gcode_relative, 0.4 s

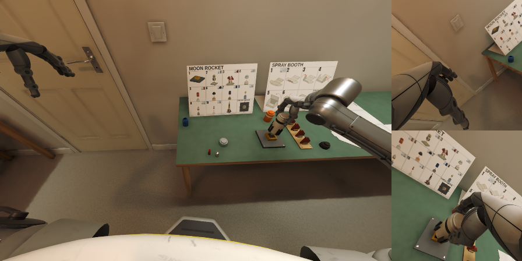R 609 -361 163, 0 0 -100, 100 5 0, 44, tips 13 20 134, 26 80 136, 6 81 135, -11 47 60. L 470 481 383, 0 0 -100, -100 0 0, 104, tips 9 10 133, 25 -112 135, 7 -113 135, -11 -113 131. Base. Camera 131 7 592, 65 6 -76, 9 -100 0

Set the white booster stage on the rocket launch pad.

T1 G91 G1 X1.0 Y-3.5 Z-12.9 A0.2 B-0.4 C-0.5 S29.3
T1 M100 (thumb) -1.1 -0.3 0.2
